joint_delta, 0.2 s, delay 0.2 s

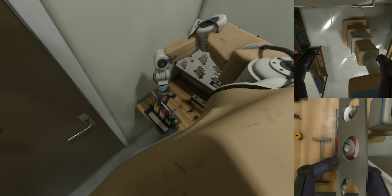R joints 84 49 -119 101 -66 1 51, 273 -360 997, -24 1 -97, -1 100 1, 0, tips 0 -9 140, 0 0 137. L joints 142 21 -121 96 -84 56 -118, 333 229 1363, -18 0 -98, 0 -100 0, 126, tips 0 75 146, 0 -74 147. Torso joints 726. Base. Head -40 55. Camera 71 -48 1585, 44 -37 -82, -64 -77 0

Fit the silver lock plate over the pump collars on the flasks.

R497498500499502497505500t500520493i500478490 B500500500
